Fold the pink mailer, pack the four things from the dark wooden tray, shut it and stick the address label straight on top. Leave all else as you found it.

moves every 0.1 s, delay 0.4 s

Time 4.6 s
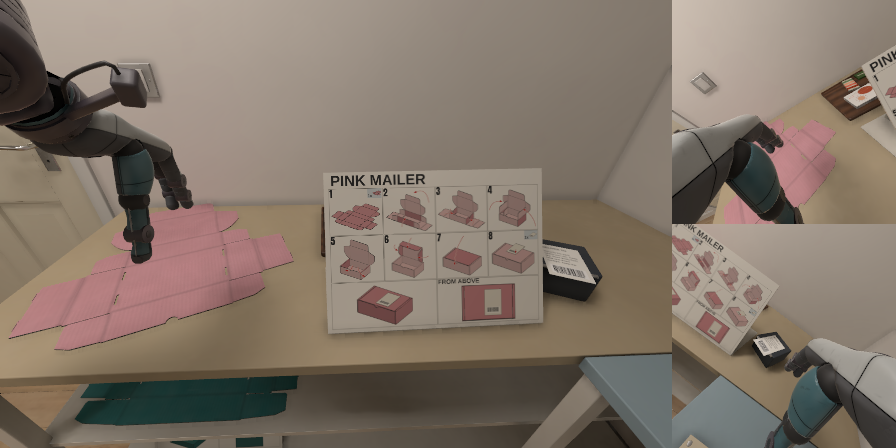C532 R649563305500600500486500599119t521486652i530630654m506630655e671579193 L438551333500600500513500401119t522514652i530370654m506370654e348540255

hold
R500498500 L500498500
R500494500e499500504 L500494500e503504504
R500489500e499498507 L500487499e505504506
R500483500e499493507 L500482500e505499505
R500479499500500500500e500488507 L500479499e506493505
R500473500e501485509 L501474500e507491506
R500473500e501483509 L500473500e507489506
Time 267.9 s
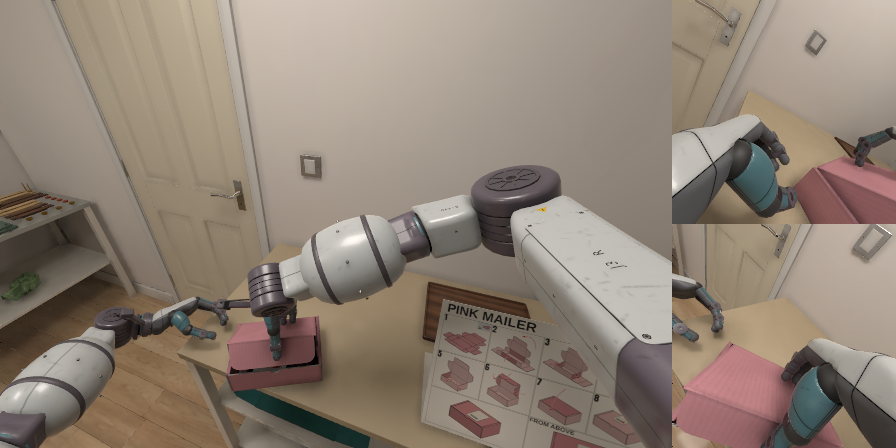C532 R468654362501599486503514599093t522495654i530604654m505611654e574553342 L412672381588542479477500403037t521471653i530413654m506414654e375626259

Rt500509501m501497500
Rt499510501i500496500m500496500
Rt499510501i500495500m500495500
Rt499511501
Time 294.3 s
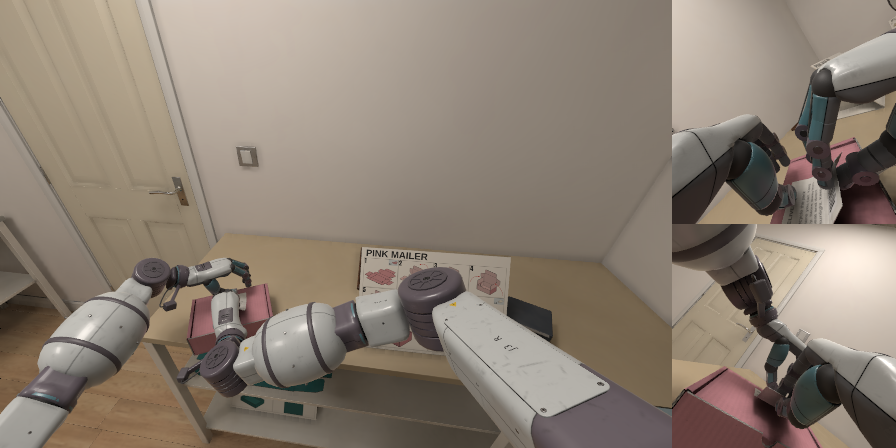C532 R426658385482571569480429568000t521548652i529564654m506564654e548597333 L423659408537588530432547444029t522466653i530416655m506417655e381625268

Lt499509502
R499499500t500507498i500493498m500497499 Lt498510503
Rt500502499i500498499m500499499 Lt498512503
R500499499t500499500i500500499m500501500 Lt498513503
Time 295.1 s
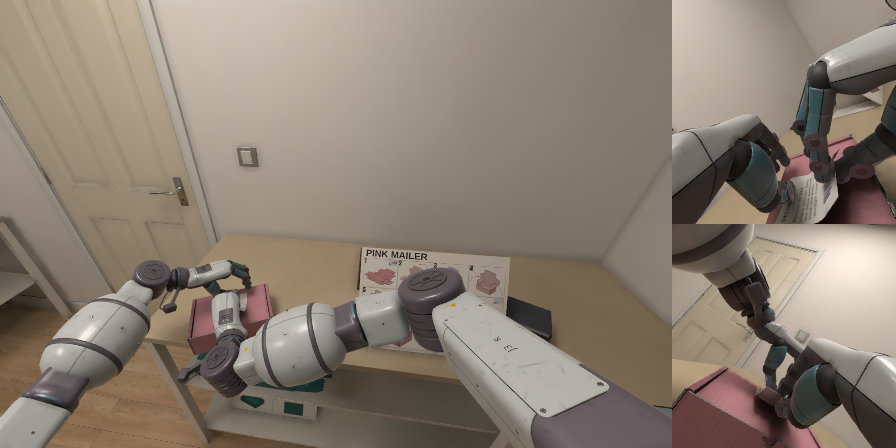C532 R426659385482571569480429568000t521547652i530565654m506565654e548598333 L423660408537588529431547444025t522462652i530416655m506417655e381626269

R500499498t500492500i500509500m500509500 Lt497518503
R501499498t500487500i500513501m500513501 Lt497519503
R501499497t500483499i500514500m500514500 Lt496520502
R501498494t499484499m500510500 Lt496519502
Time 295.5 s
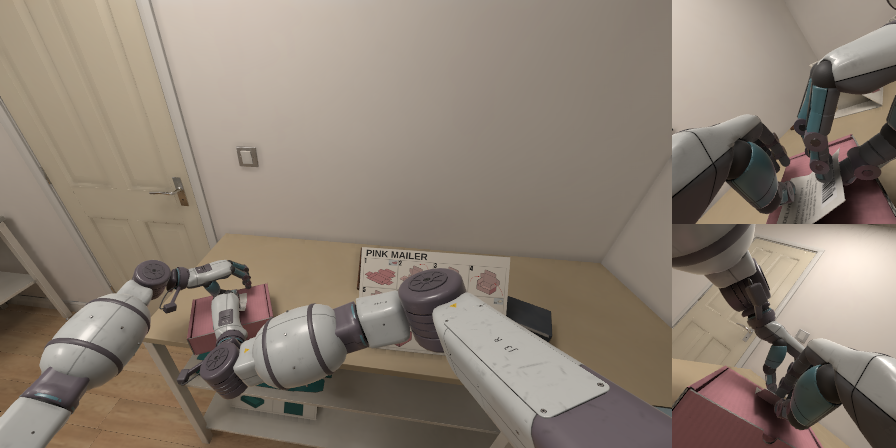C532 R426659384482571569480429568002t521545653i530567654m506567654e548598333 L423660408537588529431547444026t523463652i530416655m506417655e381625269

R505500482t499487499i500505500 Lt495519502
R510501468e510505499
R513504462t500501501e510506498 Lt492519502
R512508466t500507501e508509497
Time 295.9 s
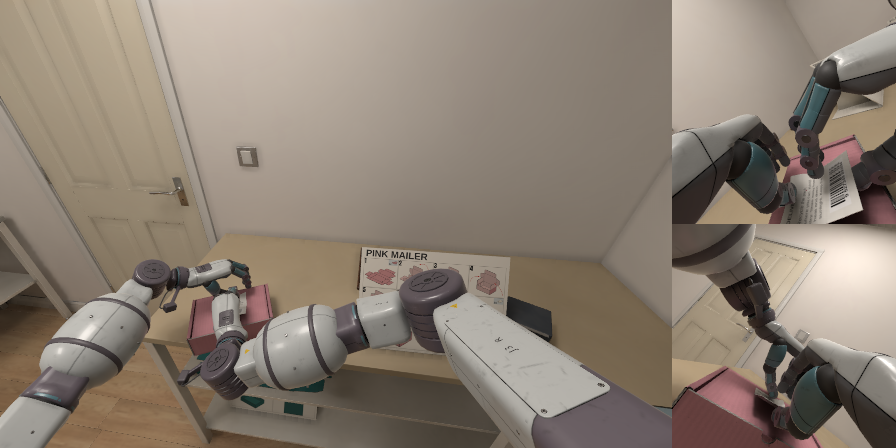C532 R426659384482570569480429568028t522532653i530580654m506580654e549598333 L423660408537588529431547444029t523466653i530416655m506417655e381625269

R510518471t501509501e505514494 Lt493519501
R508528478e501517492
R503534492t500504500e497518490 Lt493519501
R498536504e493516490
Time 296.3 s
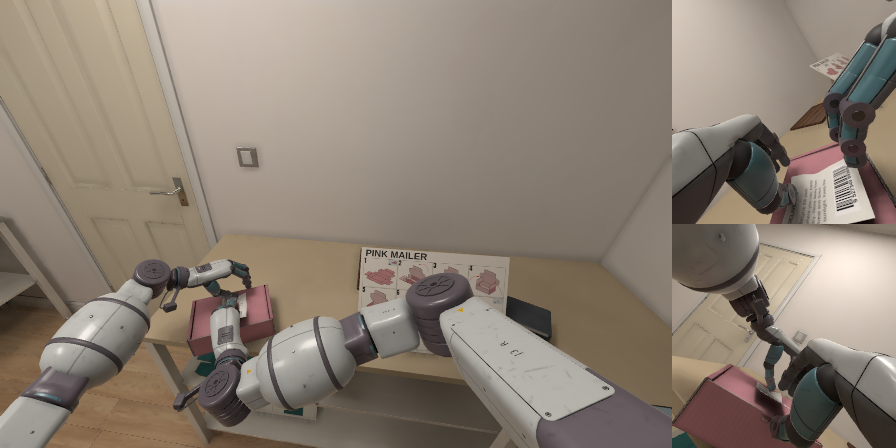C532 R430659371482570569480429568040t521524652i530583655m506584654e552600333 L423659408537588529431547444030t523467653i530416655m506417655e381625270

R495525513e493509495 L499511500
R494510517e495501500 L500510498t492519501
R496502513e498498501 L502509491
R498500506e500498500 L504509484t494520501
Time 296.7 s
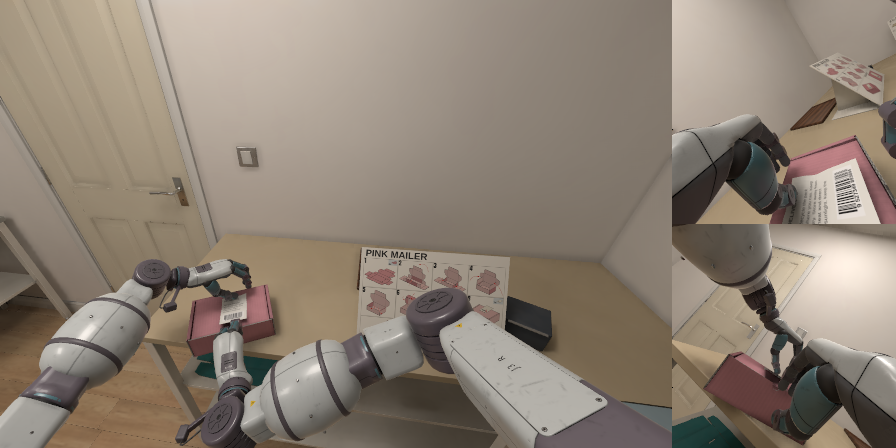C532 R433672363482570569480429568032t521532653i530584655m506584654e552608328 L423659408537588529431547444030t522467653i530416655m506417655e381625270

Re500499500 L505509479
Rm499503501 L506510478t502519502
L507510478t506518502e491506479
Rm499504502 L508510478t508517503e491505479
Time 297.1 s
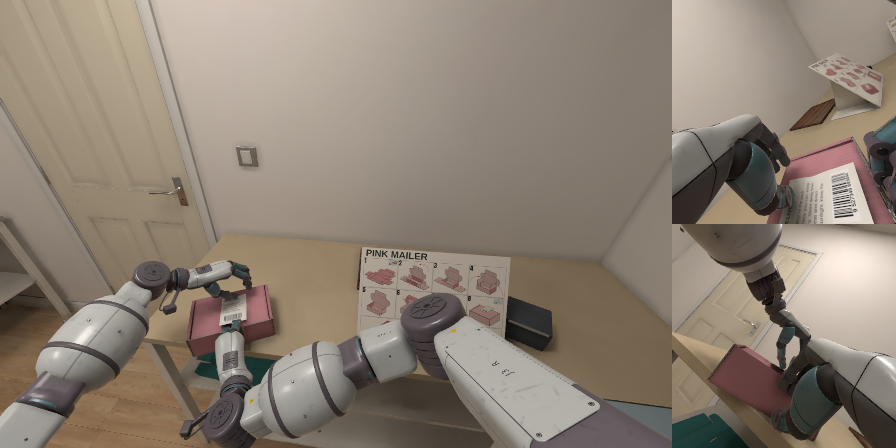C532 R431675367482570569480429568030t521532653i530584655m506582653e550609327 L424659405536588529431547444030t515467652i530416655m506417655e380626267

Rm500504502 L508510478t511516503
L508511478t513516503
Rm500504501 L508511478t513514502
Rm500504501 L507511480t513513502
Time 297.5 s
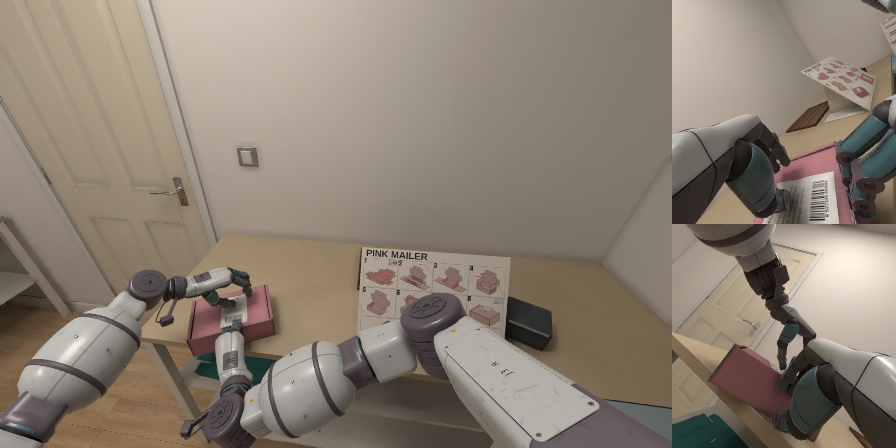C532 R431675367482570569480429567030t521532653i530584655m505582654e550609328 L427659396536588530431547445033t511470652i530416655m506417655e375628257

L505511487t511512502
L503510494t510512502
Rm500504501 Lt509512501
Lt508511501
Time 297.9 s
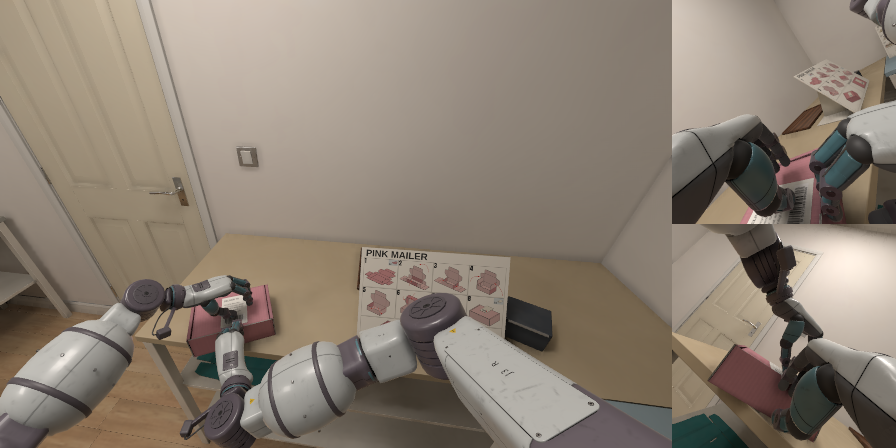C532 R431675367482570569480429567031t521532653i530584655m506583654e550609328 L429659388535589530431547445034t519471654i530416655m506417655e372629250

Rm500505501 L502508500
L498500509t505510501
L494492521t504509501
L489491534t500506501
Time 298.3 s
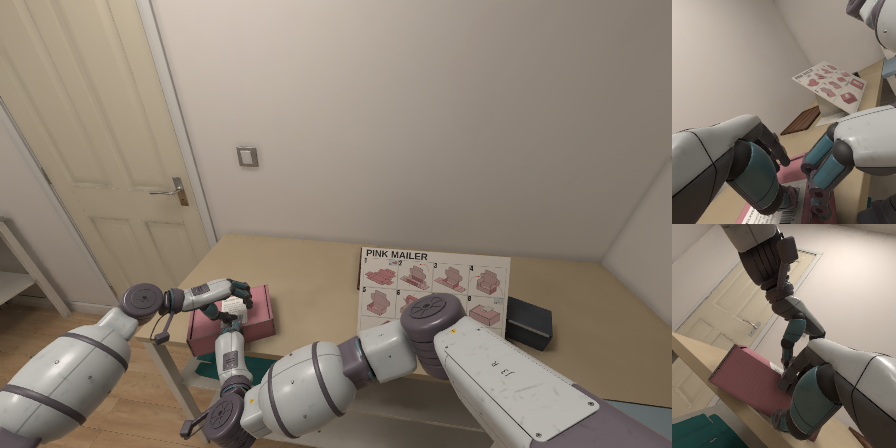C532 R432675367482570569480429567031t521532653i530584655m506583654e550609328 L430659386536588530431547445034t523470654i530416655m506417655e371629249

L486496541t495495500
L486506539t494490499
Rm501500500 L489511533t495490499
Rm501499500 L493514520t497494499e511496519
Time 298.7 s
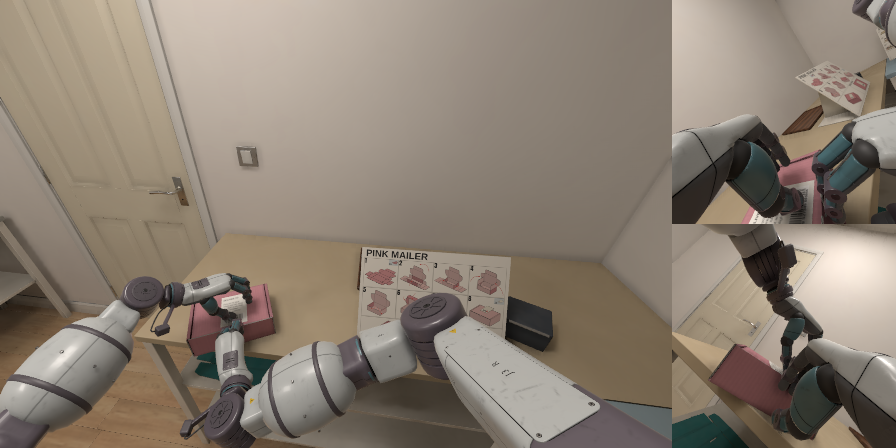C532 R432674367482570569480429568033t521532653i530584655m506587655e550608327 L427656394537588529431547445042t528479655i530416655m506417655e374627255

Rm500497499 L497513507
L499512500
Lt496504500
Rm500499500 Lt496506501
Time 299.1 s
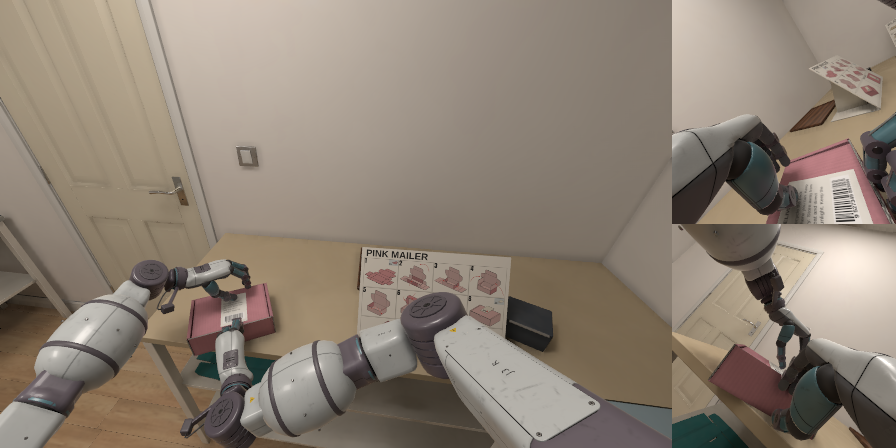C532 R432675367482570569480429568033t521532653i530584655m506587655e550608327 L423659407538588529431548445031t523468654i530416655m506417655e380626267

Lt496508501
Lt496509502
R502501504 L500501501t495510502
R503501507 L499493500t495511502
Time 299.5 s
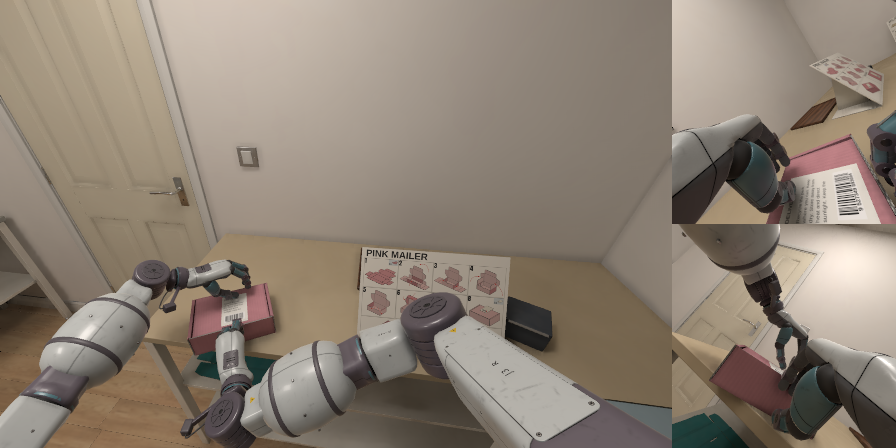C532 R432675367482570569480429568031t521532653i530584655m506584654e550609328 L422660408537588529431547444025t523462652i530416655m506417655e381625270

R501501514 L487482496t496511502
R497500520e497495502 L473474489t498506500
R494500524e494493502 L464471483t502497500
R492501523e493495502 L462474481t503495499
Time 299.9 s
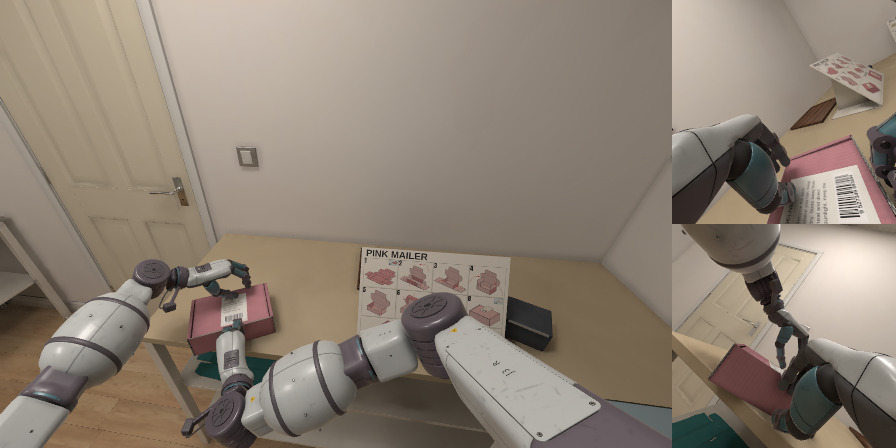C532 R432675368482571569480429568031t521532653i530584655m506584654e551608328 L422659408537588529431547444029t521465653i530416655m506417655e381625269

R493502523e493497502 L460478482t503495499
R494502524e493497501 L460484481
R496500521i500502500e494496501 L458487480
R497500515e496497501 L457489479
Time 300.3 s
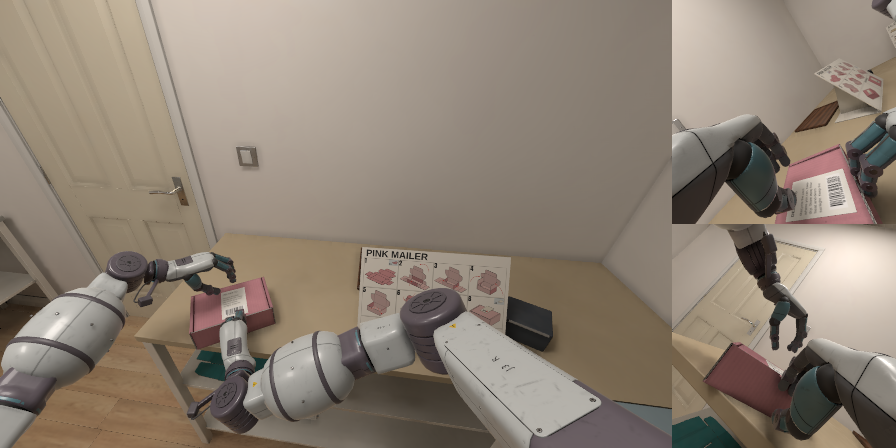C532 R431675377482570569480429568031t521532653i530583654m506584654e550607328 L411648403536588530431547445035t519472654i530416655m506417655e374621265

R498502507 L456492478
R499501503 L457492478
L464492482
L474494487e489490490
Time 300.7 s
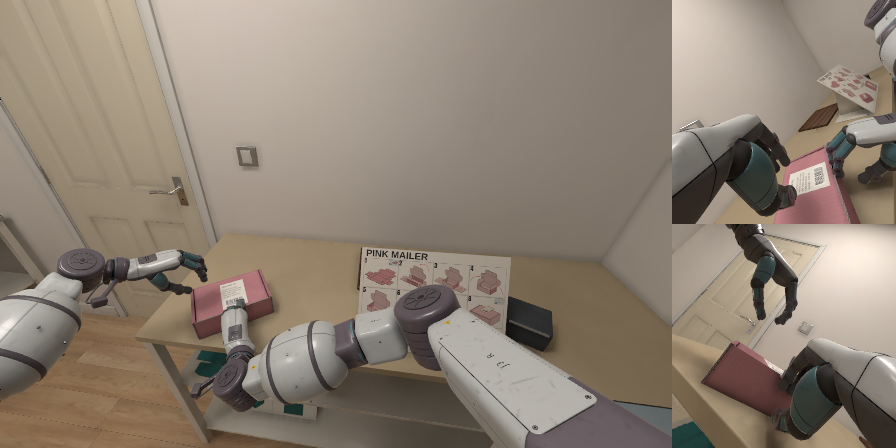C532 R428675386482571569480429568031t521532653i530584654m506584654e547605329 L391640393537588530431547445031t522468653i530416655m506417655e363615255

Ri501500501 L486499493e493493495
L494500497e497497498
hold
hold
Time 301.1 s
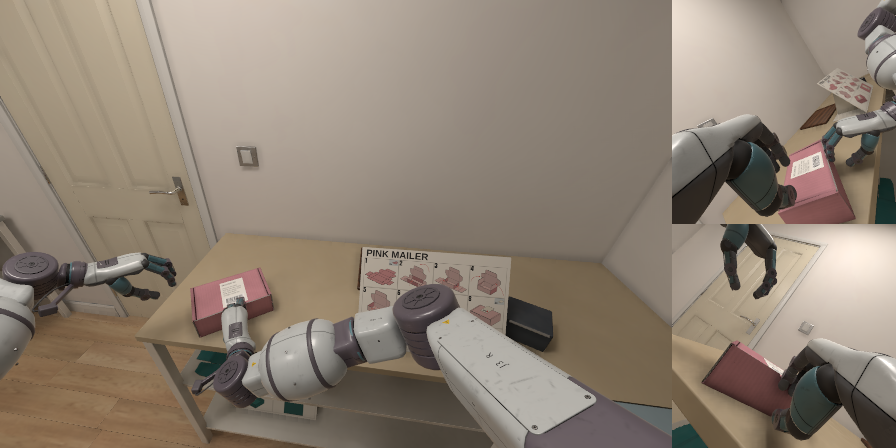C532 R428675387482571569480429568031t521532653i530584654m506584654e547605329 L377637386537588530432548445031t522468653i530416655m506417655e359613250

R503495491t500499500i499501499m500501500 L499499497t500501500i500499499m500499499
R508489483t500495500i499505499m500505500 L497497494t500504500i500495499m500495499
R519481482t500492500i499508499m500508500e523490506 L496496492t500508501i500492500m500492500
R529475487t500490500i500510500m500510500e532484508 L497496492t500510500i500490500m500489500
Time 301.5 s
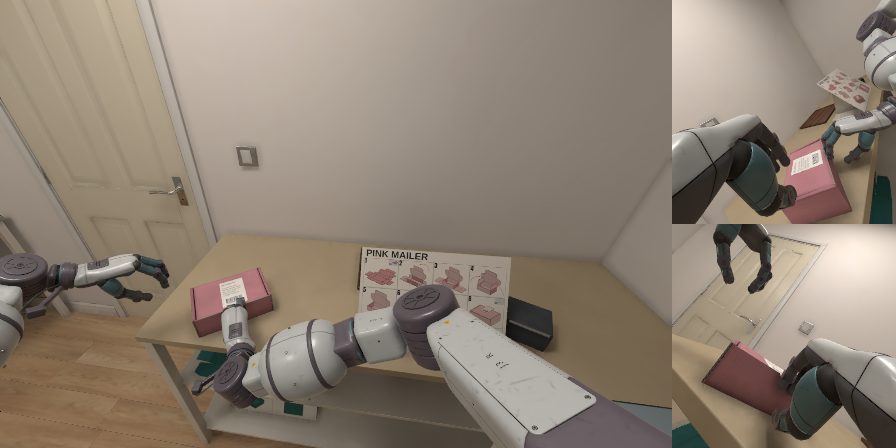C532 R428675387482571569480429568031t521532653i530584655m506584654e546605329 L375637384537588530431547445031t522468653i530416655m506417655e357611249

R535472490t500489500i500511500m500511500e537482508 L497496493t500511500i500489500m500489500
R536473491e538482507 L497497493t500508500m500492500
R536474494e538482506 L497498493
R537474499e539481504 L496497492
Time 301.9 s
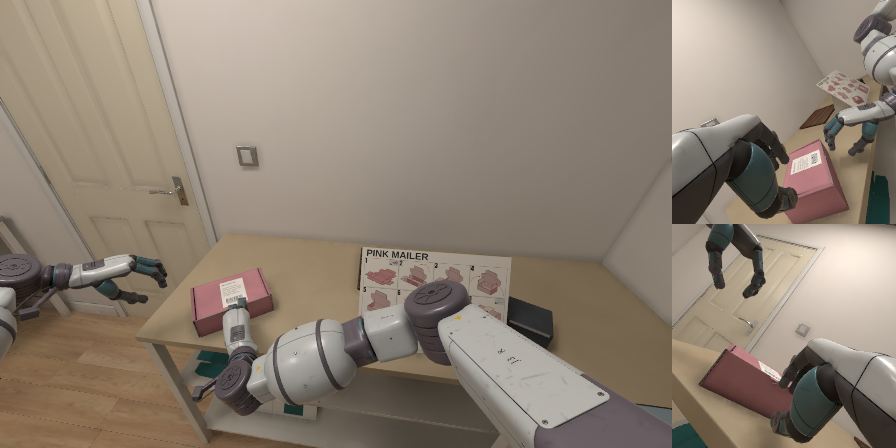C532 R434669381482570569480429568043t521527653i529590654m506590654e552603330 L374636382537588530431547445043t521473653i530410655m506410654e356611247

R538477506e540480502 L496496492
R539480512e540479500 L496495493
R540483516e540479498 L497496493
R539484518e538480497 L497497493
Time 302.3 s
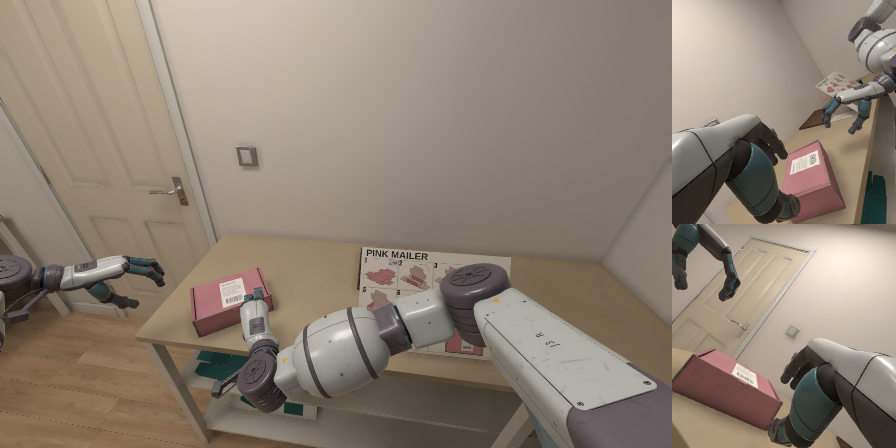C532 R451655378482570569480429568061t521517653i530599654m506599654e572593333 L372634378537588530431547445061t521483653i530401654m506401654e354610243

R532487515e531484496
R522491510e522489496
R511495506e511494498 L499500500
hold
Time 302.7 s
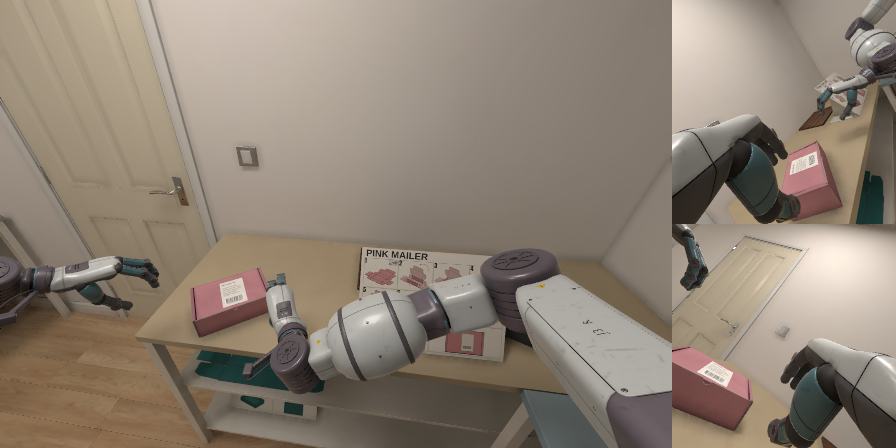C532 R467647384482571569480429568061t521517653i530599654m506599654e589585333 L370632375537588530431547445061t521483653i530401654m506401654e352609240

R500501500
hold
hold
hold
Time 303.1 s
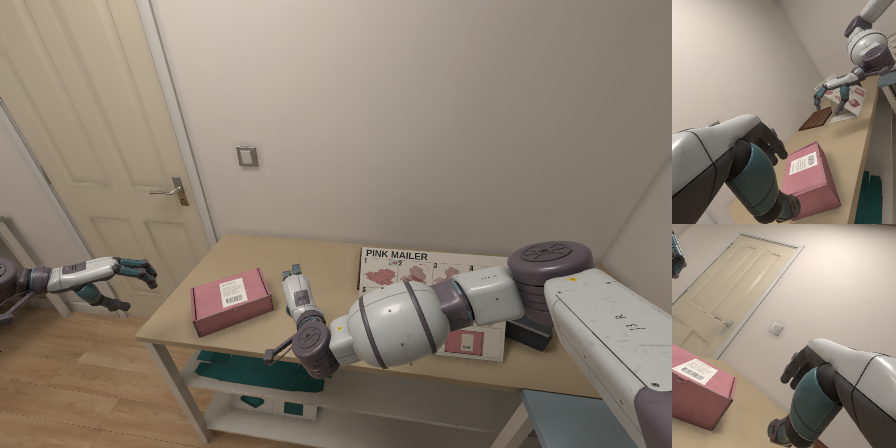C532 R473645387482571568480429568061t521517653i530599654m506599654e594582332 L370632375537588530431547445061t521483653i530401654m506401654e352608240

hold
hold
hold
hold
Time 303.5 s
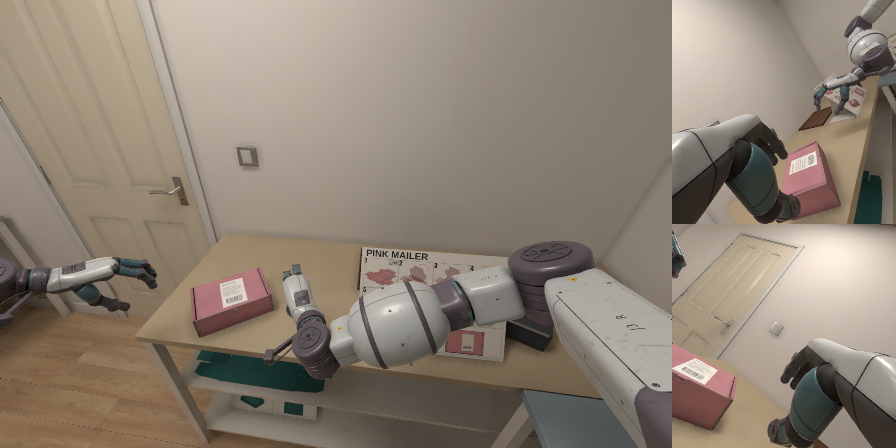C532 R473645387482571569480429568061t521517653i530599654m506599654e595582332 L370632375537588530431547445061t521483653i530401654m506401654e352608239

hold
hold
hold
hold
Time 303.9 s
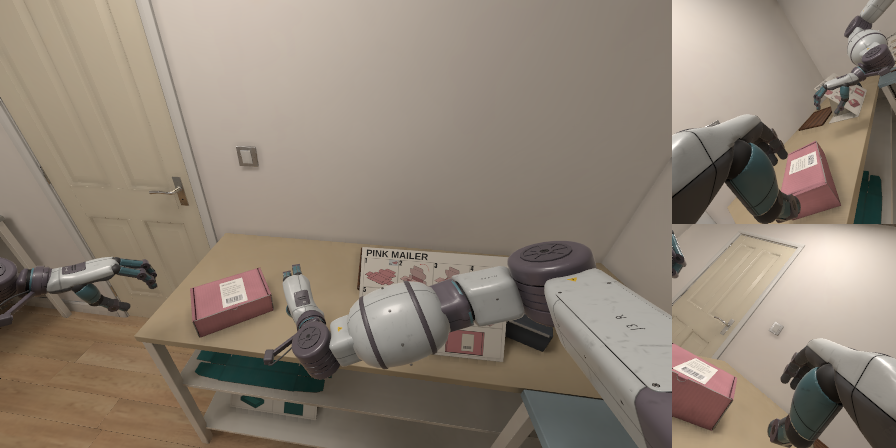C532 R473645387482571569480429568061t521517653i530599654m506599654e595582332 L370632375537588530431547445061t521483653i530401654m506401654e352608239

hold
hold
hold
hold
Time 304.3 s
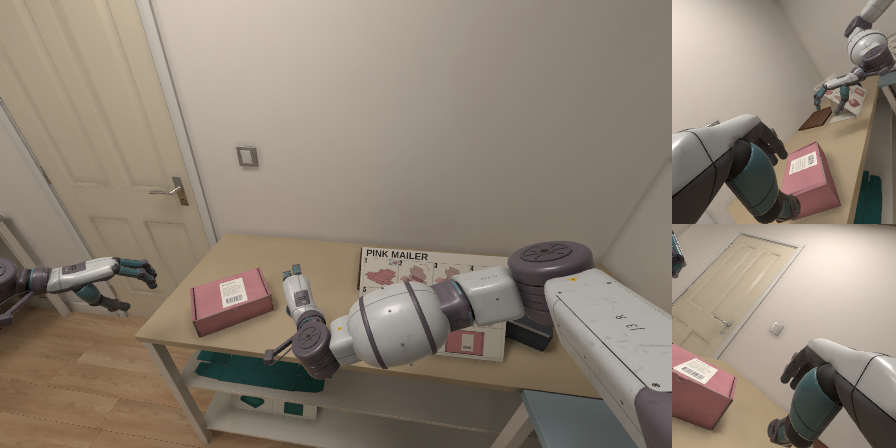C532 R473645387482571569480429568061t521517653i530599654m506599654e595582332 L370632375537588530431547445061t521483653i530401654m506401654e352608239

done
